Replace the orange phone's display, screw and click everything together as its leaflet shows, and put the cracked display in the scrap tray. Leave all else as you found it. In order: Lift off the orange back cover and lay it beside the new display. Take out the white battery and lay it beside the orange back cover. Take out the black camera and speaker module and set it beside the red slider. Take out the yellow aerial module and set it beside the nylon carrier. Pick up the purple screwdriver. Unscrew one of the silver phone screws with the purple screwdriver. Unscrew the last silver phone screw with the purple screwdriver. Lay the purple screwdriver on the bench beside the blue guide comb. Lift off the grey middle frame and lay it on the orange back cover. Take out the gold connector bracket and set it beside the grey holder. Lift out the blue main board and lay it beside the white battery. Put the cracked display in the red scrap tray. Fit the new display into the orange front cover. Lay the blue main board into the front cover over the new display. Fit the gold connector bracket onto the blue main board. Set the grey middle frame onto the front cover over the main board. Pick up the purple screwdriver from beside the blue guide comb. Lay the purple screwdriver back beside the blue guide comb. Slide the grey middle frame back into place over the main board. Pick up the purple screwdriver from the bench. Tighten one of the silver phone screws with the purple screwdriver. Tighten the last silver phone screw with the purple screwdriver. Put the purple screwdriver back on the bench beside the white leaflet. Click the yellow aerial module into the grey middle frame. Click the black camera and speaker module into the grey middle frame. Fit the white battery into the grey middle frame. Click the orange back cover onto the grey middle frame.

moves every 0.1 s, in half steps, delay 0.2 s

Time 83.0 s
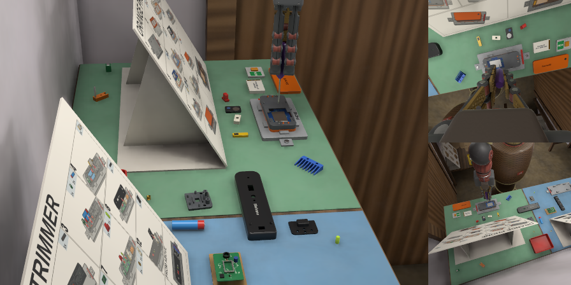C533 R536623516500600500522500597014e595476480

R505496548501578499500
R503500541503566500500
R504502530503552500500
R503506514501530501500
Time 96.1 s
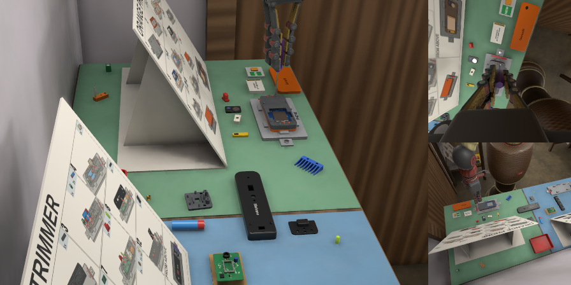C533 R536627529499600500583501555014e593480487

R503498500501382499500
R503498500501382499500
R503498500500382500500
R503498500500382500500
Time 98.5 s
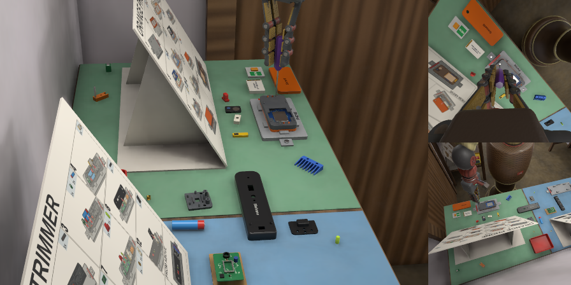C533 R535627529500600500569500428014e593480487

R504500499
hold
R507500499
hold
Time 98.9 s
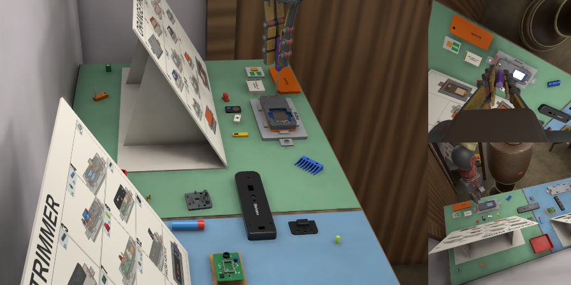C533 R536627529500600500558500418014e593480487

R507500499
R507498499
R507498499501500499500
R506500497
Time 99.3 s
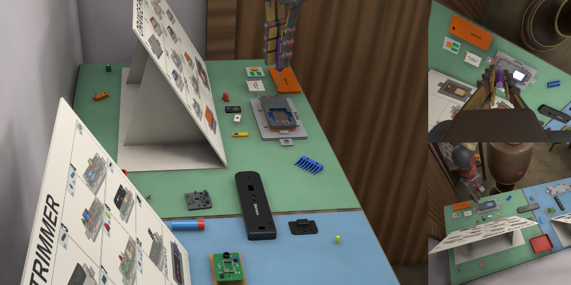C533 R536627529499600499558500418014e593480487

R504500499
hold
hold
R503500497501454499500
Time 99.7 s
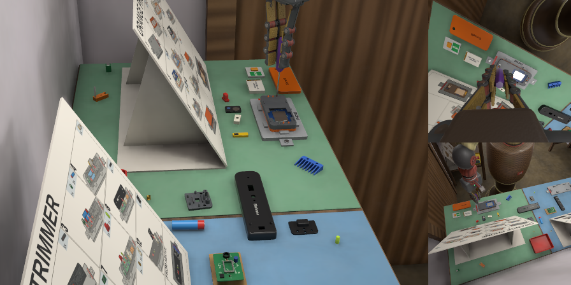C533 R536627529499600500558500418014e593480487

R500498497500408500500
R500498497500382500500
R501498499500380500500
R501498499500382500500
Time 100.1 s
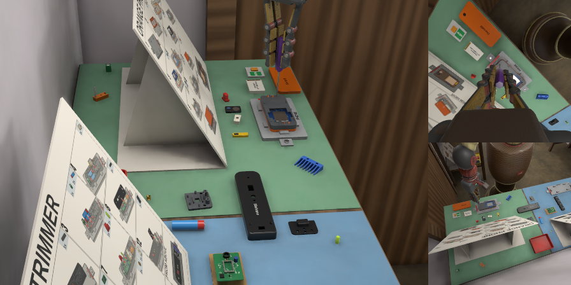C533 R536627529500600500590500456014e593480487

R501498499500382500500
R503498500500382500500
R503498500499382501500
R503498500499382501500
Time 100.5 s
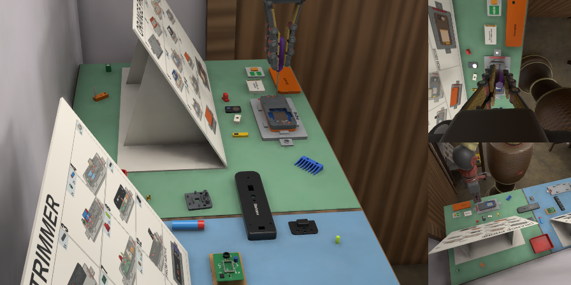C533 R536627529500600500593500537014e593480487

R501498499500380500500
R501498499501380501500
R501498499501382501500
R503498500499382501500
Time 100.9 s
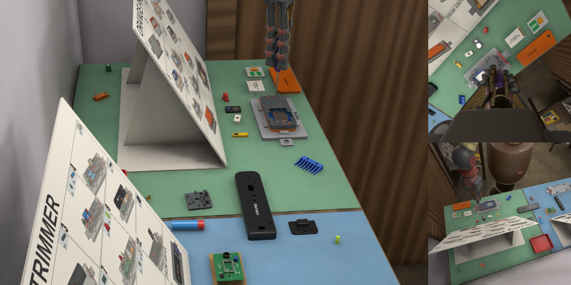C533 R536627529500600500536500593014e593480487

R503498500500382500500
R503498500500382500500
R501498499500392500500
R501490499500446500500
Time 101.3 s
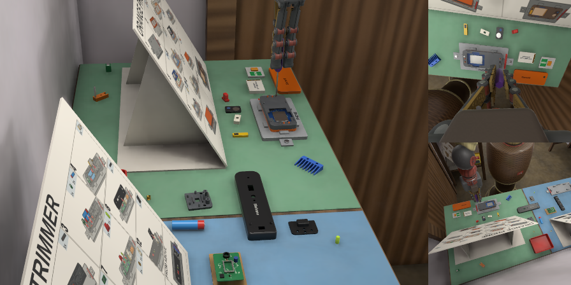C533 R536627529500600500455500589014e593480487

R501484499500512500500
R501484499501572501500
R504492499500608500500
R504498499500624500500
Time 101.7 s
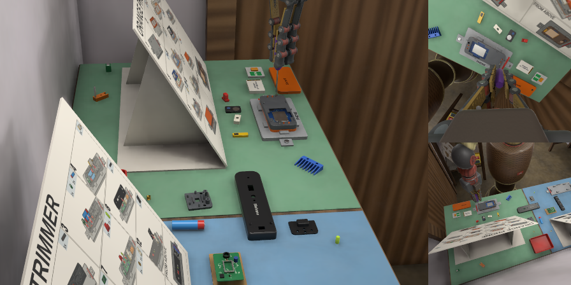C533 R536625529500600500452500588014e594480486

R500498500500626500500
R500498500501626499500
R501498499501628499500
R504498499500628500500
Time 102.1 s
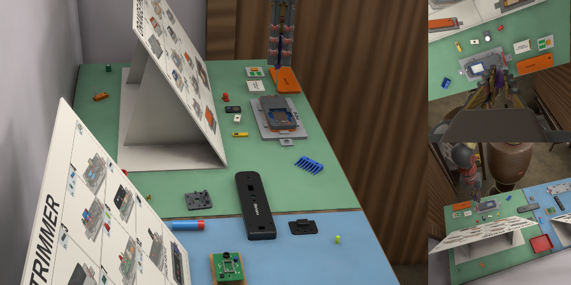C533 R536625529500600500537500593014e593480486

R504498499500628500500
R504498499500628500500
R503498500500628500500
R501498499501626501500
